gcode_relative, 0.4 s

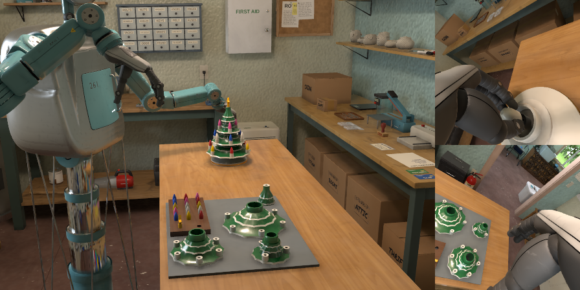R 429 -371 413, 0 0 -100, 100 0 0, 96, tips 15 -12 123, 21 106 124, 4 106 125. L 411 647 83, -1 0 -100, -41 -91 1, 15, tips 17 -32 124, 23 -61 124, 6 -62 124. Base. Camera 921 -1424 619, -25 93 -28, 97 26 -2

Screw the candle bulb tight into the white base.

T2 G91 G1 X-0.1 Y-1.6 Z-0.1 A-0.4 B-0.1 C-44.4 S0.4
T2 M100 (thumb) -1.2 -0.4 -0.4
T2 M100 (index) -0.3 2.0 -0.7
